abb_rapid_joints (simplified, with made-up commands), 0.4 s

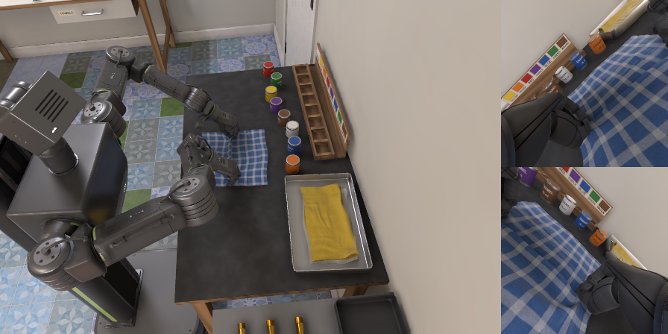R joints 94 -21 -113 87 58 -81 117, 403 199 12, 2 0 -100, 100 0 2, 0, tips 12 42 100, 19 44 106, 4 48 105, -10 39 103, -23 40 92. L joints 103 99 -124 126 48 -42 44, 404 390 11, 3 0 -100, -100 1 -3, 0, tips 13 -40 100, 16 -49 104, 1 -44 103, -11 -44 102, -23 -46 92. Torso joints 636. Base. Camera 501 -534 998, -2 62 -79, 100 -3 -5
T_ROB_R: MoveAbsJ [93.9,-20.5,-113.0,87.5,58.0,-80.8,117.5], v10, fine, tool0;
T_ROB_R: g_MoveTo 0.0;
T_ROB_R: Set_thumb [12.4,41.6,100.3];
T_ROB_R: Set_index [19.0,44.1,106.1];
T_ROB_R: Set_middle [4.4,48.0,104.7];
T_ROB_R: Set_ring [-10.3,38.9,102.5];
T_ROB_R: Set_little [-23.5,40.2,92.1];
T_ROB_L: MoveAbsJ [102.6,99.5,-124.3,126.3,48.4,-42.0,43.7], v10, fine, tool0;
T_ROB_L: g_MoveTo 0.0;
T_ROB_L: Set_thumb [13.0,-39.9,99.9];
T_ROB_L: Set_index [16.4,-49.4,104.1];
T_ROB_L: Set_middle [1.2,-44.0,103.4];
T_ROB_L: Set_ring [-10.6,-43.9,102.0];
T_ROB_L: Set_little [-23.3,-45.6,91.6];
Set_torso [635.5];
Set_base [0.0,0.0,0.0];

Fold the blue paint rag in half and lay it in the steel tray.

T_ROB_R: MoveAbsJ [93.4,-20.6,-113.3,87.0,58.0,-80.4,117.2], v10, fine, tool0;
T_ROB_R: Set_thumb [18.4,69.3,81.2];
T_ROB_R: Set_index [13.8,15.6,90.3];
T_ROB_R: Set_middle [4.2,38.3,99.6];
T_ROB_R: Set_ring [-10.5,38.5,102.1];
T_ROB_R: Set_little [-23.3,40.2,92.1];
T_ROB_L: MoveAbsJ [102.4,98.9,-124.8,125.7,48.2,-41.7,44.0], v10, fine, tool0;
T_ROB_L: Set_thumb [17.9,-66.8,81.8];
T_ROB_L: Set_index [16.5,-28.5,95.2];
T_ROB_L: Set_middle [4.6,-34.2,99.4];
T_ROB_L: Set_ring [-10.6,-42.8,102.1];
T_ROB_L: Set_little [-23.3,-44.3,91.6];
Set_base [0.1,0.0,0.0];
